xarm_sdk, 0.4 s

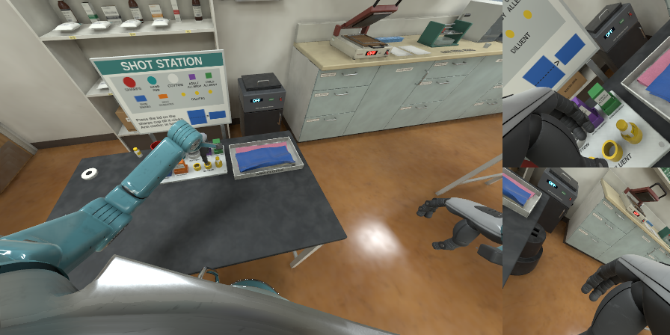R 357 -377 203, 0 0 -100, 100 -1 0, 62, tips 15 8 124, 21 86 125, 4 85 125. L 534 297 114, 2 1 -100, -92 -39 -2, 37, tips 15 -21 124, 22 -73 125, 4 -73 126. Base. Camera 125 17 609, 61 14 -78, 22 -98 0
right.set_servo_cartesian([356.5, -376.6, 203.0, 179.9, 0.1, 89.7])
right.set_gripper_position(551)
right.move_thumb(14.7, 8.2, 124.4)
right.move_index(21.4, 85.5, 125.1)
right.move_middle(3.9, 85.3, 125.5)
left.set_servo_cartesian([533.8, 296.9, 113.7, -179.0, 0.1, -67.2])
left.set_gripper_position(325)
left.move_thumb(14.7, -21.0, 124.4)
left.move_index(21.5, -72.5, 125.5)
left.move_middle(4.3, -72.8, 125.8)
base.move(0.0, 0.0, 0.0)

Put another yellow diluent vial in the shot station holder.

right.set_servo_cartesian([356.7, -376.3, 203.1, 179.9, 0.1, 89.7])
right.set_gripper_position(555)
right.move_thumb(14.8, 8.4, 124.4)
right.move_index(21.3, 85.3, 125.1)
right.move_middle(4.1, 84.9, 125.5)
left.set_servo_cartesian([470.9, 341.3, 117.8, -179.7, 0.1, -62.7])
left.set_gripper_position(356)
left.move_thumb(15.2, -18.5, 124.4)
left.move_index(21.5, -73.5, 125.5)
left.move_middle(4.3, -74.4, 125.8)
